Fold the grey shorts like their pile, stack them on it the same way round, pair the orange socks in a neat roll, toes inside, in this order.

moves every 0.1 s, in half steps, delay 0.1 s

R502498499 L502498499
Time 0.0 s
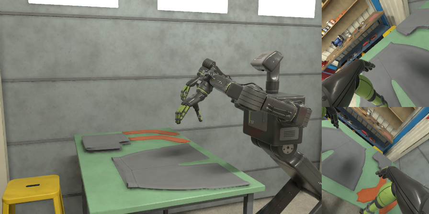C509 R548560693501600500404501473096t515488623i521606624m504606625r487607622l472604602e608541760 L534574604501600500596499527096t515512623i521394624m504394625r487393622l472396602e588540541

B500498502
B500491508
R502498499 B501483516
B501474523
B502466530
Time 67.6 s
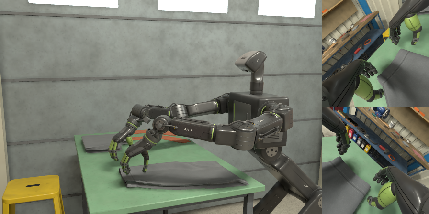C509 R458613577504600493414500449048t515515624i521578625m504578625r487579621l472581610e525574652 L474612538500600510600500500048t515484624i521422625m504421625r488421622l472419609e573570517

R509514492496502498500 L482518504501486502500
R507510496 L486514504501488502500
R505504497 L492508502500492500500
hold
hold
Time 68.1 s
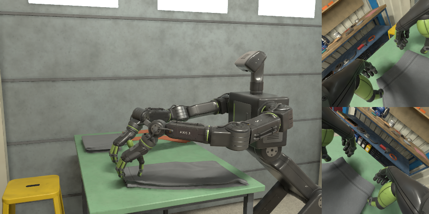C509 R459615575505600491413500450048t515515624i521578625m504578625r487579621l472581610e526576651 L470615538499599510600500509048t515484624i521422625m504421625r488421622l472419609e570571520

hold
R502504503 L500502504
R503512501 L500510504
R502518499499502498500 L499516503
R503518498 L499518503e497506507
R503518498 L500518504e499504506
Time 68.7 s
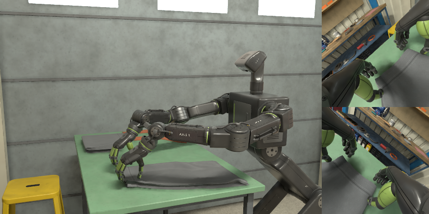C509 R459619575506599491413501451048t515515624i521578625m504578625r487579621l472581610e526577650 L470619539499599510600500509048t515484624i521422625m504421625r488421622l472419609e570573520

R503518498498500501500 L500518504
R502518499 L500516504
R503514501 L500512504
R503506501 L499506503
L501500502
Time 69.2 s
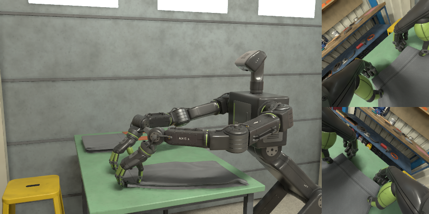C509 R459623574505599490413500451048t515515624i521578625m504578625r487579621l472581610e527579649 L469623539499599510600500509048t515485624i521422625m504421625r488421622l472419609e569574521

hold
Rt501501500
hold
R504502502 L501502502
R504504502 L502504503
R501506502 L502506503
R501504502 L502506503
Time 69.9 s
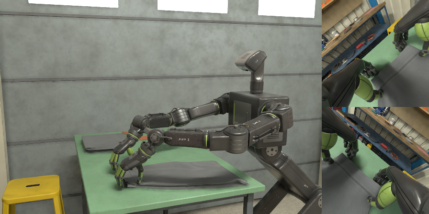C509 R459624573505599490413500451048t516515624i521578625m504578625r487579621l472581610e527579649 L469624539499599510600500509048t515485624i521422625m504421625r488421622l472419609e569575521

R502504503 L502508503
R502504503t499500500 L502508503
R502504503t498500500 L502508503
R502506503t498501500r500496500l501496500 L502510503t500499500r500504500l500505500
Rt499506500i500497500m500499500r500494500l501494500 L504510502t501494500i500502500m500501500r500506500l500506500
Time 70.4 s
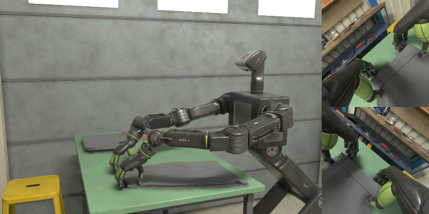C509 R459625573506599490413500451048t516516624i521578625m504578625r487579621l472581610e527580649 L469625539499599510600500509048t515485624i521422625m504421625r488421622l472419609e569575522

R502506503t499504500i500496500m500496500r500497500l500497500 Lt501496500i500504500m500504500r500503500l501503500
R502506503t499508499i500496500m500497500r500497500l500497500 L506510501t501491499i500504500m500502500r500502500l501502500
R502506503t499504500i500496500m500496500r500499500l500499500 L504510502t501496500i500504500m500504500
R502506503t499508499i500496500m500498500r500496500l500496500 L504510502t501490499i500505500r500504500l500504500
R502506503t501520496i500490498m500495499r500496500l500496500 L504510502t502477495i500512498m500507499r500504500
